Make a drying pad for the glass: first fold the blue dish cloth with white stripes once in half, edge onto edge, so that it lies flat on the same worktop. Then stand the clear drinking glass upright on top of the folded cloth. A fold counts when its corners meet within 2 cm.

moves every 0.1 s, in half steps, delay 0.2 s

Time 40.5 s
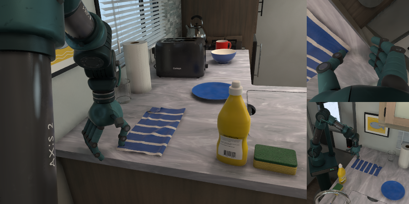C525 R461601394493600496416492446060t500460644i535538647m512538647r488538647l465538646

hold
hold
R500504500497500501500
hold
hold
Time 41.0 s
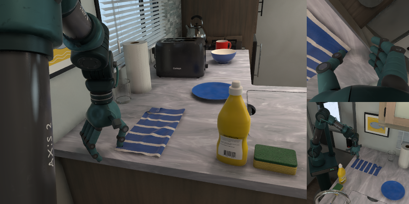C525 R461601394494600496416492446061t500459644i535538647m512538647r488538647l465538646

hold
hold
Rt500501501
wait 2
R501502498
R503482499
R504458501
R505444504
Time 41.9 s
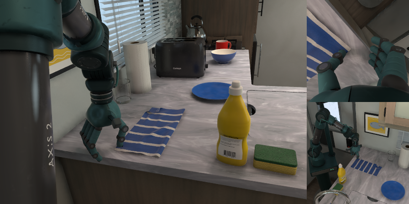C525 R461599394493600496416492446060t500460645i535538647m512538647r488538647l465538646

R505446504
R504466501t500500499
R502484501
hold
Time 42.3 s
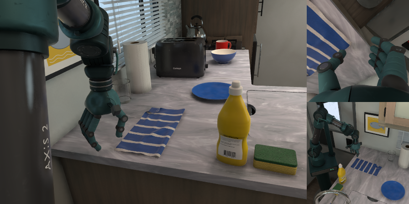C525 R462591394493600496416492446060t500460645i535538647m512538647r488538647l465538646

Rt500499500
hold
R506498511501500498500
R519496529504500495500
R534494555505500493500
R549492578506502491500
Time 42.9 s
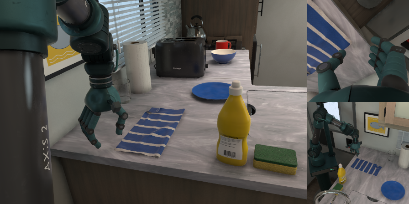C525 R464590396494600496416493446060t500460644i535538647m512538647r488538647l465538646

R558496592505504493500
R562504598501506498500
R565510601499508504500
R567514602497510507500
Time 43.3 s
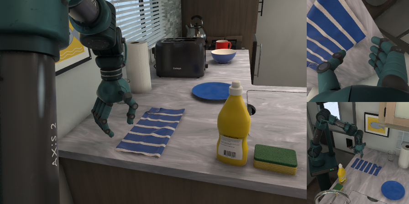C525 R474589413498600498415497448060t500460644i535538647m512538647r488538647l465538646

R564514599497510507500
R563516596497508507500
R553512583498508506500
R543510565499506504500
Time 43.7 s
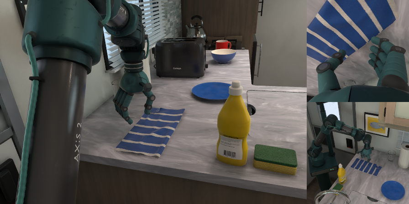C525 R485592430493600496412492453060t500460644i535538647m512538647r488538647l465538646

R527506541499504502500
hold
hold
hold
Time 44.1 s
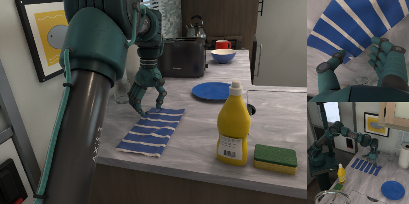C525 R493593441491599495411489456060t500460644i535538647m512538647r488538647l465538646

hold
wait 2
R497498501
hold
hold
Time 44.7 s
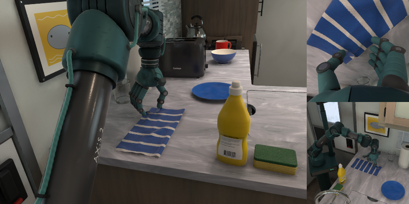C525 R493593441491599495411489456060t500460644i535538647m512538647r488538647l465538646

hold
R501510487
R503522477499500502500
R501530477
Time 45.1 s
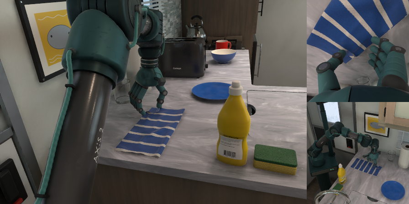C525 R492594441491599495411489456060t500460644i535538647m512538647r488538647l465538646

R498532488
R495526502
R492522514
R490512526
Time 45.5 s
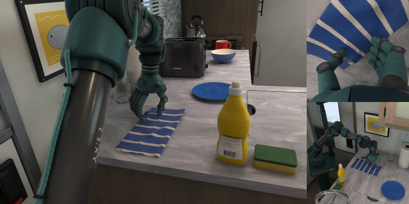C525 R492600439490599495411489456060t500460644i535538647m512538647r488538647l465538646

R487506532
R487500533
R487500533
R487500533
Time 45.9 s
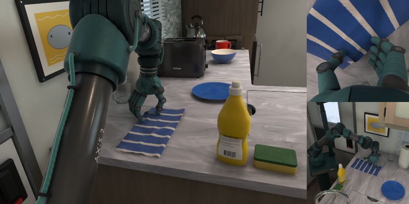C525 R490601444490599495411489456060t500460644i535538647m512538647r488538647l465538646

R486502535
R484500535501500498500
R485502533
R487500532
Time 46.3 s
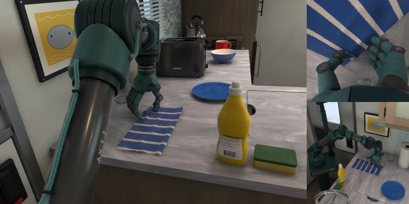C525 R487601450490599495411489456060t500460644i535538647m512538647r488538647l465538646

R490502530
R492502520
R496506509
R499504502
